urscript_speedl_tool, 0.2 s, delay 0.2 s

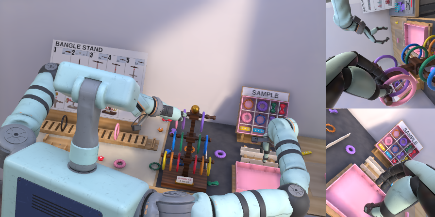R 432 868 1117, 0 100 0, 14 0 99, 38, tips 12 14 104, 18 65 106, 3 65 105. L 116 766 1161, 29 59 75, -95 10 29, 5, tips 13 -31 105, 18 -48 106, 4 -48 106. Base. Camera 1801, 5 53 84, 100 -9 0

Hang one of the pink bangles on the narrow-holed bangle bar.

speedl(in_tool([0.000, 0.000, 0.000, 0.00, 0.00, 0.00]), a=5) # right
rq_move(134) # right
set_thumb([0.000, 0.000, 0.000]) # right
set_index([0.000, 0.000, 0.000]) # right
set_middle([0.000, 0.000, 0.000]) # right
speedl(in_tool([0.000, 0.000, 0.000, 0.00, 0.00, 0.00]), a=5) # left
rq_move(218) # left
set_thumb([0.000, 0.010, 0.000]) # left
set_index([0.000, -0.014, 0.000]) # left
set_middle([0.000, -0.018, 0.001]) # left
set_base([0.000, 0.000, 0.00])
